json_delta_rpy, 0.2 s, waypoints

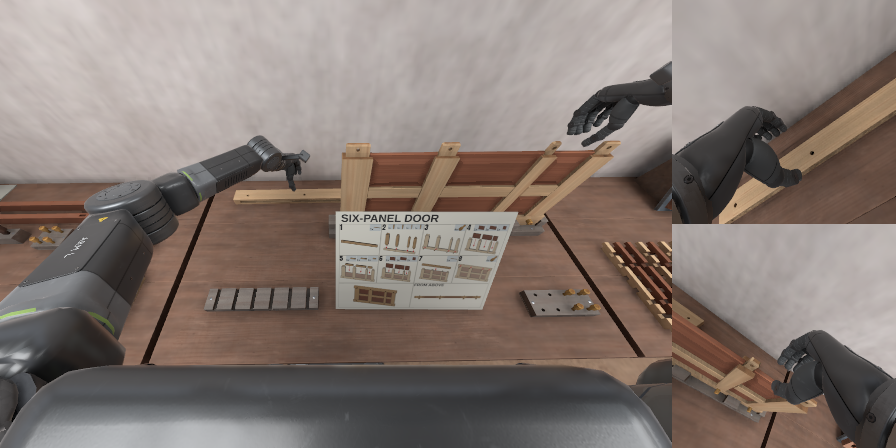R 522 -562 371, 3 -2 -100, 100 7 2, 26, tips 15 26 125, 21 67 125, 4 67 125, -12 67 121, -27 70 109. L 655 143 107, 1 -10 -99, -100 9 -2, 65, tips 15 -7 125, 21 -87 126, 4 -87 126, -13 -88 122, -28 -90 109. Base. Head 0 55. Camera 64 -1 672, 57 0 -82, 0 -100 0

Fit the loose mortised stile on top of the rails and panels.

{"right": {"position": {"x": 0.1, "y": 0.0, "z": 0.2}, "thumb": {"thumb_x": -0.1, "thumb_y": 0.1, "thumb_z": 0.0}, "index": {"index_x": 0.0, "index_y": 0.1, "index_z": 0.0}, "middle": {"middle_x": 0.0, "middle_y": 0.1, "middle_z": 0.0}, "ring": {"ring_x": 0.0, "ring_y": 0.1, "ring_z": 0.0}, "little": {"little_x": -0.1, "little_y": -0.1, "little_z": 0.0}}, "left": {"position": {"x": 2.7, "y": -55.5, "z": 10.2}, "rotation": {"roll": 4.6, "pitch": 0.4, "yaw": 4.5}, "grip": 0.69, "thumb": {"thumb_x": 0.1, "thumb_y": 0.3, "thumb_z": 0.0}, "index": {"index_x": 0.0, "index_y": -0.6, "index_z": -0.8}, "middle": {"middle_x": 0.0, "middle_y": -0.7, "middle_z": 0.0}, "ring": {"ring_x": 0.0, "ring_y": 0.2, "ring_z": 0.0}, "little": {"little_x": 0.0, "little_y": 0.0, "little_z": 0.2}}}
